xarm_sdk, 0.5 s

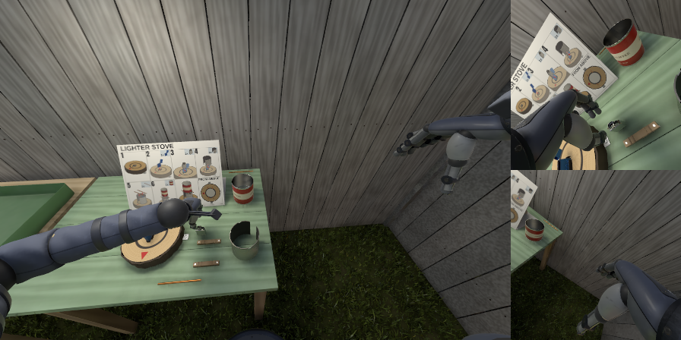R 374 -380 420, 0 0 -100, 100 0 0, 96, tips 15 -12 123, 21 106 124, 4 106 125, -13 107 122, -28 104 102. L 506 178 99, 1 14 -99, -100 4 -1, 32, tips 15 -23 125, 24 -70 125, 6 -71 126, -10 -40 66, -22 -39 59. Base. Camera 135 -9 650, 75 -7 -66, -9 -100 0
right.set_servo_cartesian([374.1, -379.7, 420.2, -179.9, 0.0, 90.0])
right.set_gripper_position(850)
right.move_thumb(14.9, -12.0, 123.1)
right.move_index(21.1, 105.6, 124.2)
right.move_middle(3.9, 106.3, 125.3)
right.move_ring(-12.6, 106.7, 121.6)
right.move_little(-28.2, 104.3, 102.2)
left.set_servo_cartesian([506.4, 177.6, 99.4, -179.7, 7.9, -92.5])
left.set_gripper_position(287)
left.move_thumb(14.9, -23.0, 124.5)
left.move_index(23.8, -70.4, 125.4)
left.move_middle(6.3, -70.5, 125.5)
left.move_ring(-10.0, -40.4, 65.8)
left.move_little(-21.5, -38.9, 59.5)
base.move(0.0, 0.0, 0.0)

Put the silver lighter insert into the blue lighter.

right.set_servo_cartesian([373.5, -379.0, 420.5, -180.0, 0.0, 90.0])
left.set_servo_cartesian([505.9, 174.1, 94.6, -179.7, 8.1, -90.2])
left.set_gripper_position(289)
left.move_thumb(15.1, -23.4, 124.5)
left.move_index(23.8, -70.5, 125.4)
left.move_middle(6.3, -70.6, 125.5)
left.move_ring(-10.1, -40.5, 65.9)
left.move_little(-21.3, -39.5, 59.7)
